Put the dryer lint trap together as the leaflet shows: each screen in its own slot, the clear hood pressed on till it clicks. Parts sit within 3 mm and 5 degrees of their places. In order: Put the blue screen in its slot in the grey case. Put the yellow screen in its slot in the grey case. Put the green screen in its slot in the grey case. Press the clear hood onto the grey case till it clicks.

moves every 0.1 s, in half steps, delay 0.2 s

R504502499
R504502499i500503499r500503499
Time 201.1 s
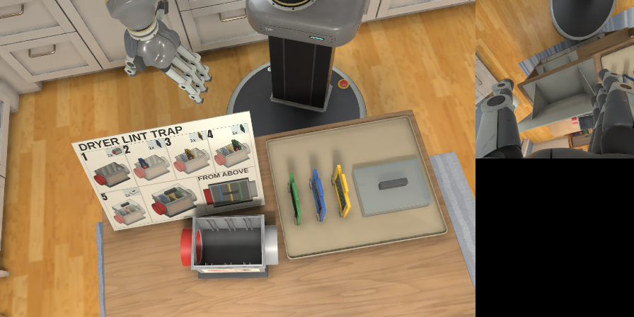C567 R437709390500600500595500470152t500408676i530590678m500590678r470590678e508592444

Ri500513494r500513494
Ri500520490r500520490
Ri500527483r500527483
Ri500521485r500521485
Ri500513490r500513490
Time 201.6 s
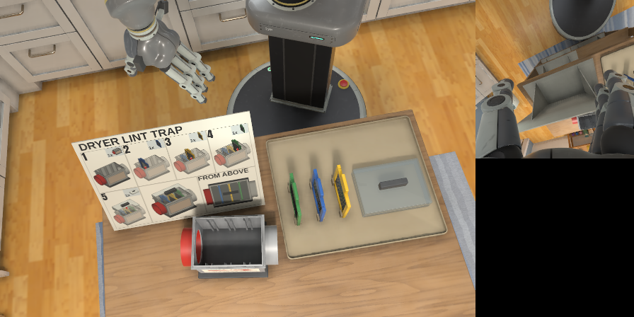C567 R437709390500600500595500470152t500408676i530606671m500590678r470606671e508592444

Ri500507494r500507494
hold
Rt500501500m500499500
R505500496500504500500t500509500i500501499m500491500
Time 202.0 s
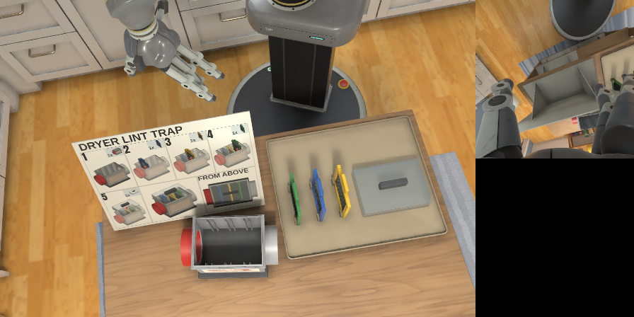C567 R437709390500600500595500470152t500407676i530624657m500590678r470624657e508592444

R506498493499510503500t500512500m500488500r500502498
R508496488497520503500t500511499m500489499
R512492487497526503500t500509499m500490499
R513490484497530503500t500507500m500489500
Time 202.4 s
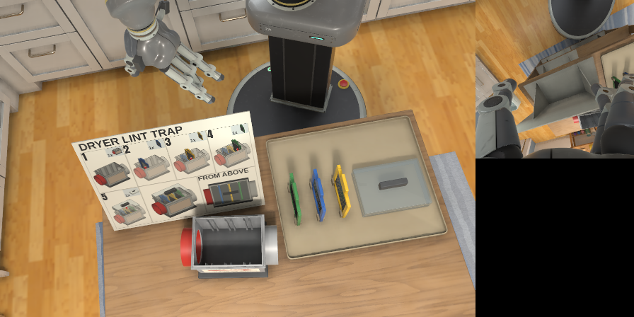C567 R437709389499600499594501465138t500417676i530622659m500579679r470622659e509592445

R514490482495534504500t500507500m500488500
R516492481494534502500t500507500m500488500
R516492481494534502500t500507500m500488500
R517492483494534502500t500508500m500488500
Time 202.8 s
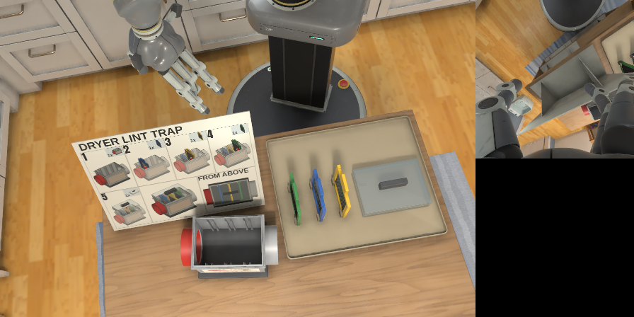C567 R439706386496600496582502443115t500426676i530622659m500565678r470622660e510591448

R517492483494534502500t500508499m500488500
R517494483494532500500t500509499m500488500
R519494482494532500500t500509500m500488500
R520494484494534500500t500510500m500488500
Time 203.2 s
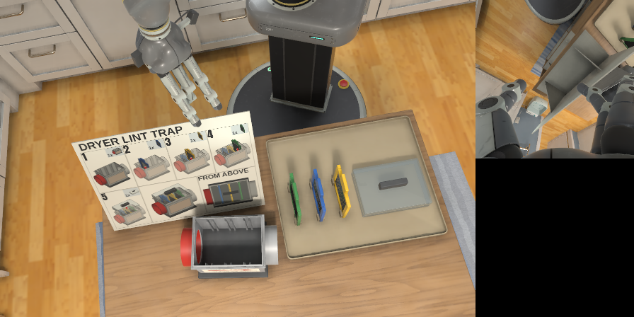C567 R442704382493599493564500423092t500435676i530622659m500550678r470622660e512591450

R520496484494534500500t500510500m500488500
R519496482494532500500t500510500m500488500
R519496482494532500500t500511500m500488500
R519498482493532498500t500512500m500488500
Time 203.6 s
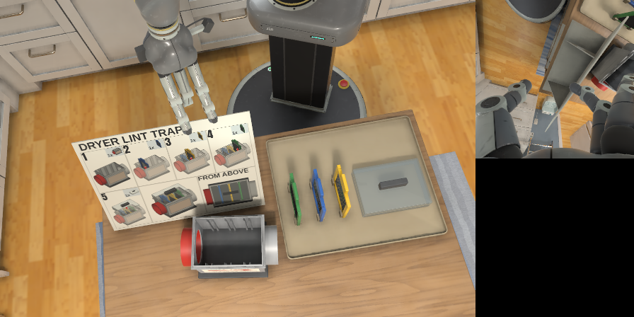C567 R446702379490599490542495409066t500446676i530622659m500536678r470622660e513591453

R519498482493532498500t500512500m500489500
R521498481493532498500t500512500m500495500
R521498483493530498500t500512500m500496500
R520500484492530497500t500512500
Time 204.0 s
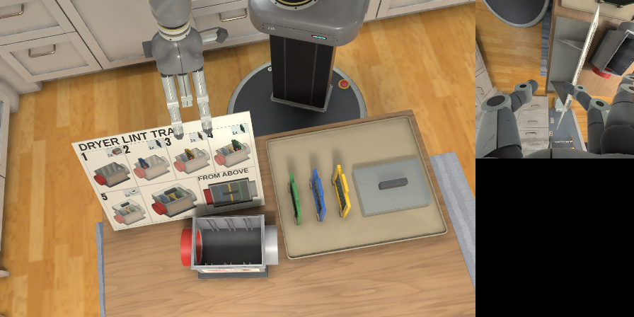C567 R450701376488598488518490402039t500459676i530622659m500522678r470622660e514591454

R520500484492532497500t500512500
R521500483492532497500t500505500m500499500
R521502483492530497500t500504498i500501499m500491497r500501499
R520502484492530497500t500504500i500502498m500499500r500503497
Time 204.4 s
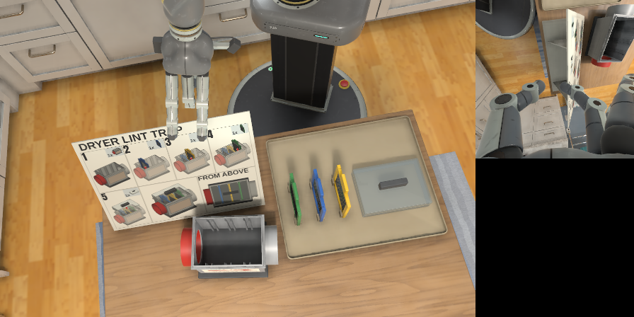C567 R456700373486598485494484401023t500472676i530622659m500519678r470622660e515591456

R521502483492530497500t500504500m500502500
R522502485492530497500m500504501
R524502484492530495500t500502499m500497499r500503497
R527500486492530495500t500506498i500499500m500489496r500499500
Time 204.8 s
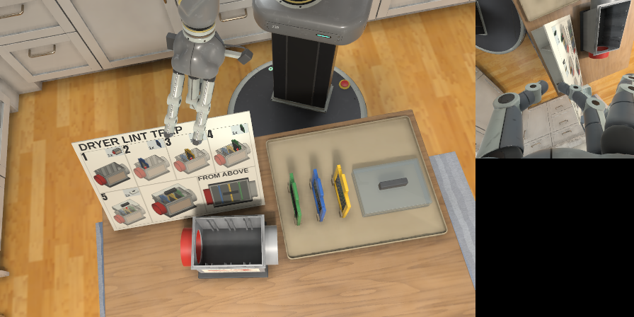C567 R461699371485597483470479407018t500476676i530622660m500518678r470621660e516591456

R531500486492528495500t500502500i500503497m500498500r500503497
R532502488492528495500t500504499i500501499m500496499r500502498
R534502487492528497500t500499501m500507502r500507494
R534504487493528494500i500503497m500506502
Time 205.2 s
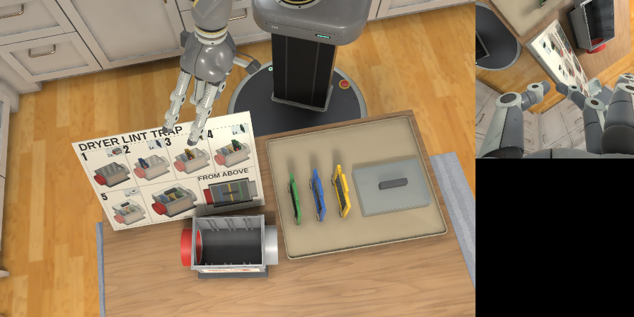C567 R467699368484597480449475418009t500480675i530619662m500513676r470618663e518591459

R532504488493528494500i500505496m500506502r500505496
R531504486492528495500i500508493r500503497
R531504486491528493500
R534506489493528492500i500504497
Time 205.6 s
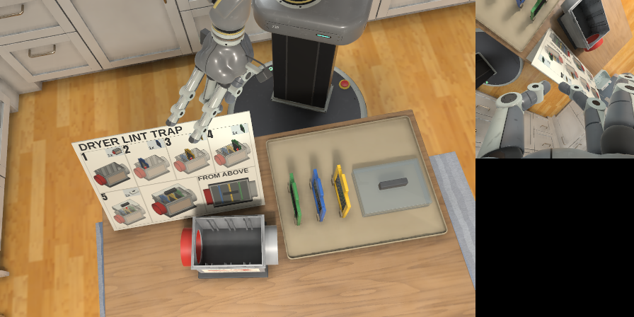C567 R474699366483596478431473433015t500480675i530619662m500518678r470623658e520591460

R536506488493528494500
R536506488493526494500
R536506488493526492500
R536506488493526492500
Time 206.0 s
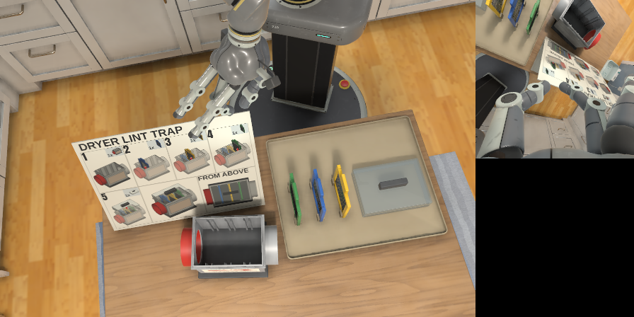C567 R482700364483596476417473451016t500479675i530624657m500519678r470625657e521591462

R536506488493526492500
R537508490493524492500
R539508490493524492500
R541508489492526490500
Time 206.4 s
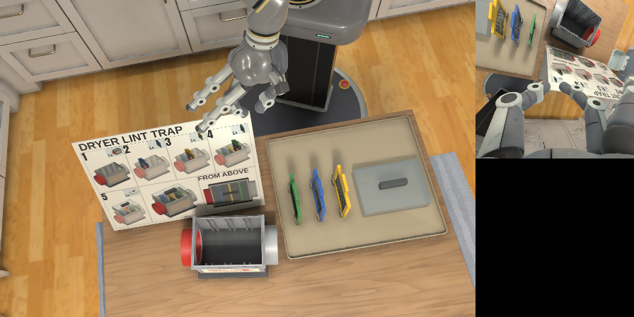C567 R490700362483595474408476471016t500479675i530625657m500519678r470625657e523591463

R541508491492526490500
R541510491495524491500
R541510491495522491500
R537510490495520491500
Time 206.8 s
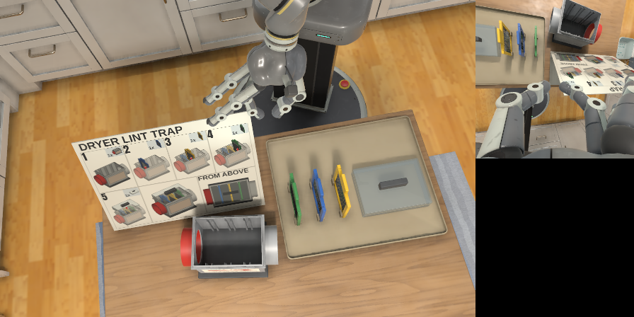C567 R499702361484595472402481491016t500479675i530625657m500519678r470625657e524592463

R531508492495518493500
R526506495496514495500
R517506494498508494500
R509504495499504496500
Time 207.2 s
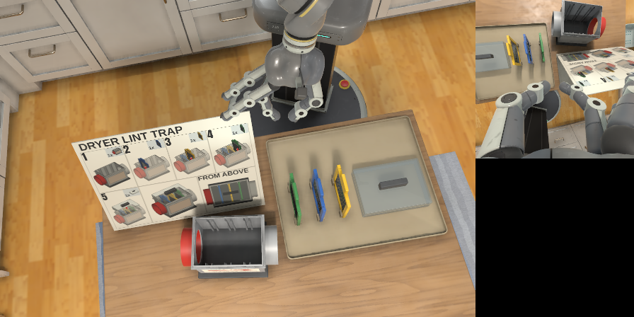C567 R506703359485594470401486507016t500479675i530625657m500519678r470625657e525592463

hold
hold
hold
hold
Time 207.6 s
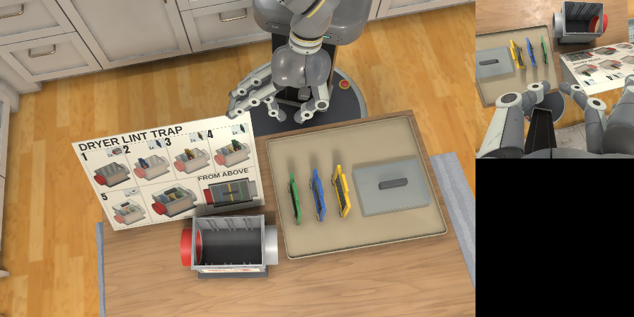C567 R508703359486594470401488510016t500479675i530625657m500519678r470625657e525592463

R500506496
R500506494
hold
hold
hold
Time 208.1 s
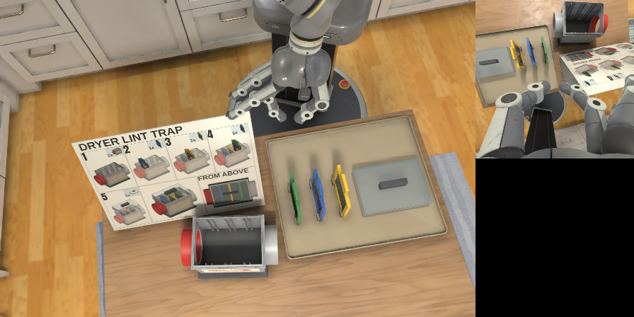C567 R508704359486594470401488509016t500479675i530625657m500519678r470625657e525592462

R511504483500496500500
R522508468500492500500
R534518453500486500500
R541528444500484500500
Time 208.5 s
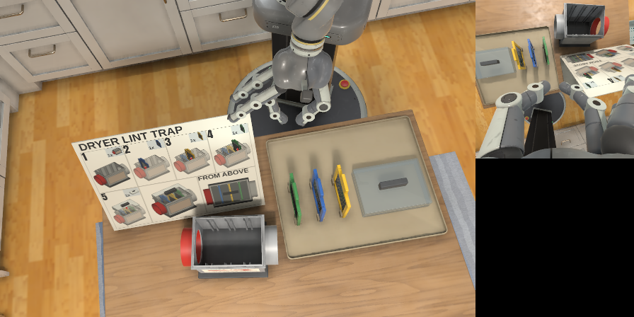C567 R510704356487594469401488507016t500479675i530625657m500519678r470625657e524591459

R543544439500484500500
R541560439499486498500
R538572447497488499500
R532574456497490499500
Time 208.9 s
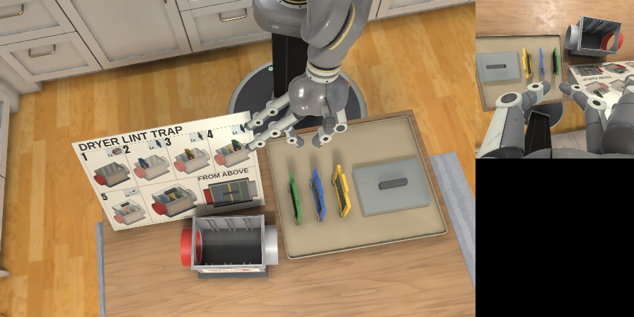C567 R519713343491594469401489495016t500479675i530625657m500519678r470625657e518591442

R526572467497492499500
R518566474
R513554482500498500500
R510542486500498500500
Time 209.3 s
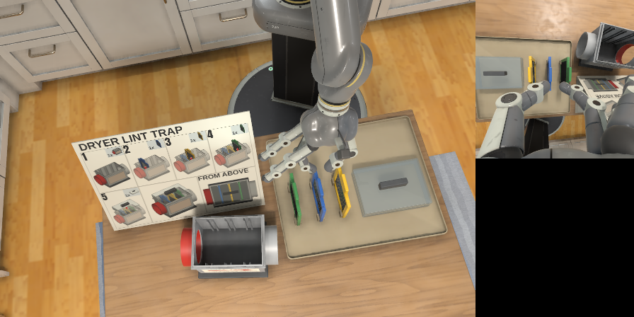C567 R525728336493594467401489489016t500479675i530625657m500519678r470625657e513595425

R507530489
R504522494
hold
hold
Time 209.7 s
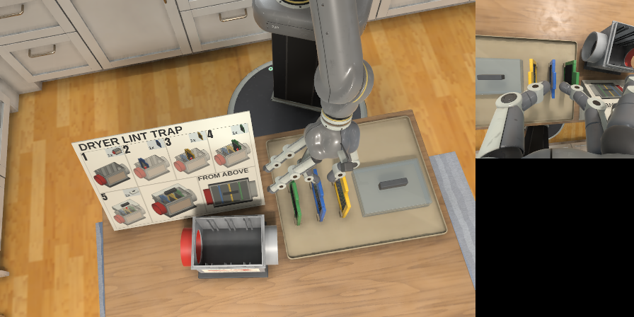C567 R527735334493594468401489488016t500479675i530625657m500519678r470625657e512598418

R499502496
hold
R499506496
R495522493
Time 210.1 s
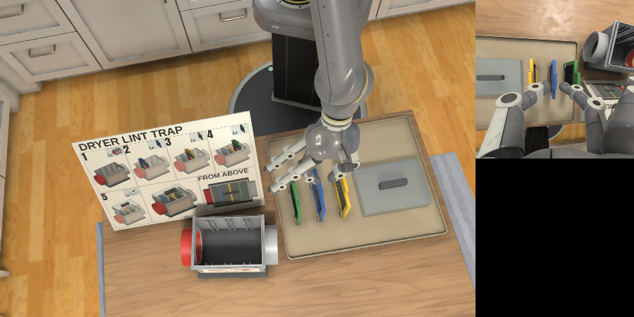C567 R527735334493594467401489488016t500479675i530625657m500519678r470625657e513598418

R490538491
R492548490
R496546495
R499536498
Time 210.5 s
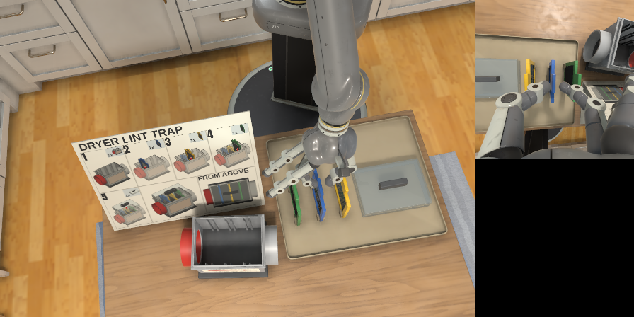C567 R525742333493594468401489488016t500479675i530625657m500519678r470625657e513600412

R499524498
R499512496
hold
hold
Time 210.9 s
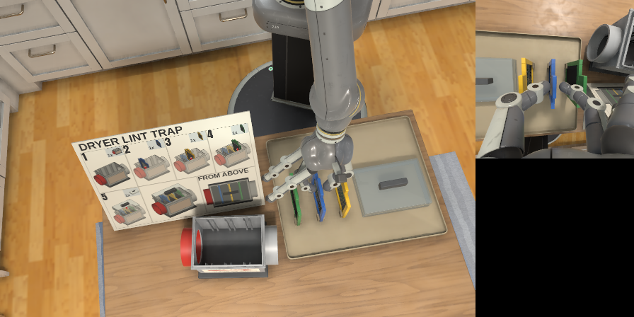C567 R525747333493594467401489488016t500479675i530625657m500519678r470625657e514602408

Rt500503501m500496500
Rt500504501m500495500
Rt500504500m500495500
Rt500506500m500495500
Rt500506500m500495500
Rt500501500m500498500
